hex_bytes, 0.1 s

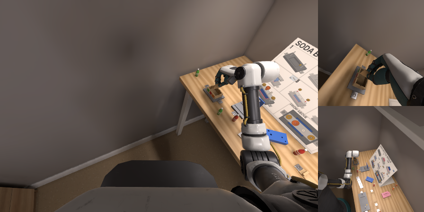R 303 519 475, -4 99 11, -34 -11 93, 0, tips 15 41 124, 23 55 125, 6 54 125, -10 42 56, -22 42 51. Base. Camera 615, 0 84 55, 100 0 0

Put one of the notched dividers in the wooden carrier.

7E882784C8078047E7FFF800800800800800800800800800800800800800800800800800800
